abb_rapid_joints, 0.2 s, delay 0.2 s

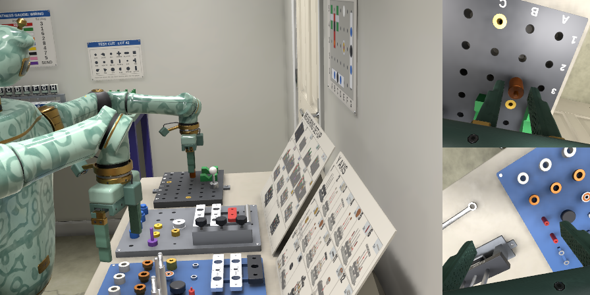R joints 124 53 -100 114 144 -114 107, 447 -239 167, -1 0 -100, 17 99 0, 110. L joints 113 87 -109 84 123 -102 35, 412 597 40, 0 0 -100, -11 99 0, 32. Torso joints 272. Base. Camera 785 -1147 599, -15 95 -27, 99 14 -6
T_ROB_R: MoveAbsJ [123.7,53.1,-99.7,113.7,144.1,-113.5,107.1], vmax, fine, tool0;
T_ROB_R: g_MoveTo 110.0;
T_ROB_L: MoveAbsJ [113.3,87.2,-108.5,84.3,123.0,-102.2,35.3], vmax, fine, tool0;
T_ROB_L: g_MoveTo 31.7;
Set_torso [271.8];
Set_base [0.0,0.0,0.0];

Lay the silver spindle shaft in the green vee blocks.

T_ROB_L: MoveAbsJ [118.1,86.2,-102.2,84.8,130.4,-117.9,43.2], vmax, fine, tool0;
T_ROB_L: g_MoveTo 27.7;
